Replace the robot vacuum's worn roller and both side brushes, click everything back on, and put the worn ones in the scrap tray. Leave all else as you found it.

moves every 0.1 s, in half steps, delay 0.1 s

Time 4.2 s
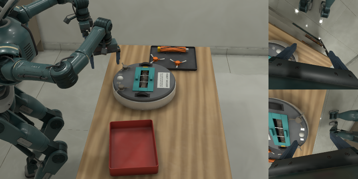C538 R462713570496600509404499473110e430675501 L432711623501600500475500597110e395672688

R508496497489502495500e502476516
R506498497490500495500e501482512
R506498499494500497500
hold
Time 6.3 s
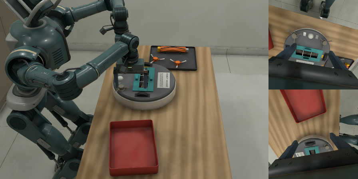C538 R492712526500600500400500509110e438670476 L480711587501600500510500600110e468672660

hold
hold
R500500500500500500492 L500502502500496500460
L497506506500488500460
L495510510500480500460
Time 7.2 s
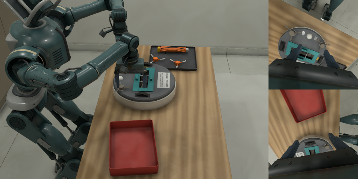C538 R492713527500600500400500508102e438670477 L478714590501600500488500599071e467673663

R526522579 L492518517500464500500
R530526592 L492518517500464500500
R530530596 L490518517500464502500
R532528598 L490516515500464502500
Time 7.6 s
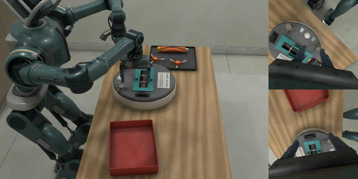C538 R497717542500600500400500509102e448671488 L477718593501600500461500592049e466674668

R532528598 L492516517500464500500
R532528598 L492518517500464500500
R532530598 L492518517500464500500
R530526596 L492516515500466500500e492498517
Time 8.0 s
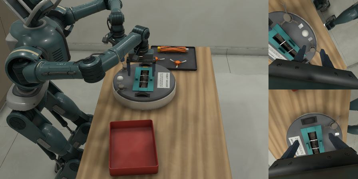C538 R504723564500600500400500509102e457673507 L475722597500600500437500578049e465676672

R527524585 L492516517500466500500
R521518563 L490516517500464500500
R514512540 L490518515500464500500
R506504519 L490518515502464500500
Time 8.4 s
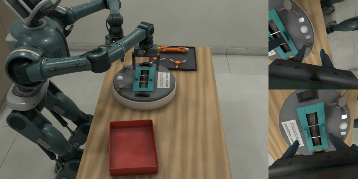C538 R510729582500600500400500509102e460677527 L473725601500600500419501558049e463676676

R502500504 L492516517502464500500
L492516517500464500500
L492518515500464500500
L492516515500466500500
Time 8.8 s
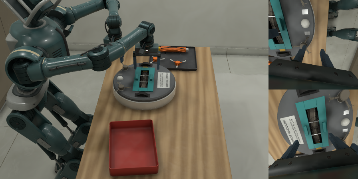C538 R511729584500600500400500509102e461677530 L471729604500600500406500534049e461677679

L492514515500470500500
L495512511500478500500
L497508506500486500500
L498502502500494500500
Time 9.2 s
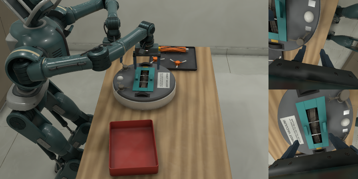C538 R511729584500600500400500509102e460677530 L469732607500600500401500512049e460679683

L500500502500498500500
L500500500
hold
R500502498
R497510494
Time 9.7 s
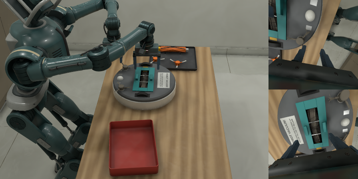C538 R511729584500600500400500509102e460677530 L469733608500600500400500509049e460679683

R489520487500502500500
R484534478500504500500
R483544474500504500500
R488542483
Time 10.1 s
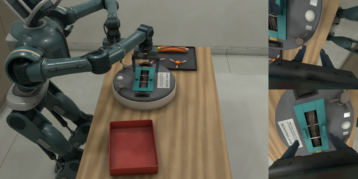C538 R509734582500600500401500510102e461679525 L469733608500600500400500509049e460679683

R494530495
R498516500
R500506500
hold
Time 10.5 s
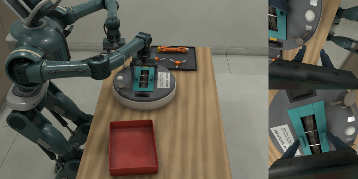C538 R507740579500600500401500511102e461682521 L469733608500600500400500509049e460679683

hold
R500500500500500500460
R500500500500500500460
R500500500500500500460
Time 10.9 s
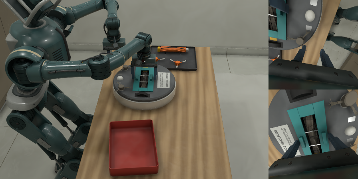C538 R507741579500600500401500511094e461682521 L469733608500600500400500509049e460679683

R500500500500500500460
R500500500500500500490
R500500500500500500490
R500498500500500500490
R500496500
R500492500
R500486500
R500480500
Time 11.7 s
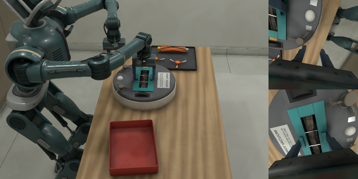C538 R507741579500600500401500511083e461682521 L469733608500600500400500509049e460679683

R500470500
R498476500
R500478500
R500472500e498476504
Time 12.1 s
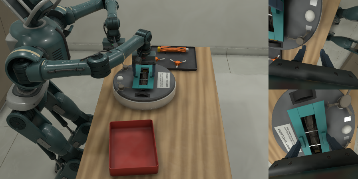C538 R507736579500600500401500511083e461680521 L469733608500600500400500509049e460679683

R500472500e498478504
R500478500
R500490500
hold
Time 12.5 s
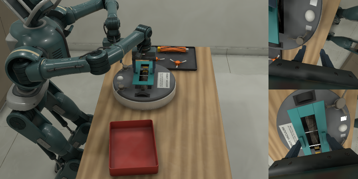C538 R508730579500600500401500511083e460676522 L469733608500600500400500509049e460679683

hold
R495500489
R487498474500496500500
R477498449500490500500
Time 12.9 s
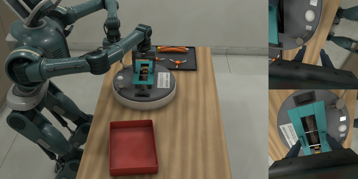C538 R507730579500600500401500511083e460676521 L469733608500600500400500509049e460679683

R467496430500486500500
R461496415500486500500
R459496411500484502500 L502500498
R458496409500482502500 L511500493
